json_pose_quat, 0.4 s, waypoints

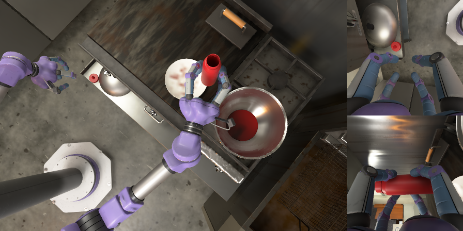R 910 -335 1124, 91 40 -1, -29 64 -71, 65, tips 0 -44 177, 40 -8 176, -6 41 176, -42 9 177. L 555 205 770, 27 -13 -95, -76 -64 -13, 58, tips 0 39 179, 38 0 179, 0 -39 179, -39 0 179. Camera 655 -412 1888, 9 9 -99, 66 -75 -1
{"right": {"position": [0.910, -0.335, 1.124], "rotation": [0.693, -0.401, 0.584, -0.130], "gripper": 0.065, "thumb": [0.000, -0.044, 0.177], "index": [0.040, -0.008, 0.176], "middle": [-0.006, 0.041, 0.176], "ring": [-0.042, 0.009, 0.177]}, "left": {"position": [0.555, 0.205, 0.770], "rotation": [0.002, -0.892, 0.426, -0.152], "gripper": 0.058, "thumb": [0.000, 0.039, 0.179], "index": [0.038, 0.000, 0.179], "middle": [0.000, -0.039, 0.179], "ring": [-0.039, 0.000, 0.179]}}

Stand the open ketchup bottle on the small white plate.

{"right": {"position": [0.889, -0.270, 1.040], "rotation": [0.694, -0.376, 0.601, -0.129], "gripper": 0.051, "thumb": [0.000, -0.024, 0.169], "index": [0.011, 0.000, 0.163], "middle": [0.000, 0.011, 0.163], "ring": [-0.010, 0.000, 0.163]}, "left": {"rotation": [0.002, -0.892, 0.426, -0.153], "gripper": 0.057, "index": [0.039, 0.000, 0.179], "ring": [-0.038, 0.000, 0.179]}}
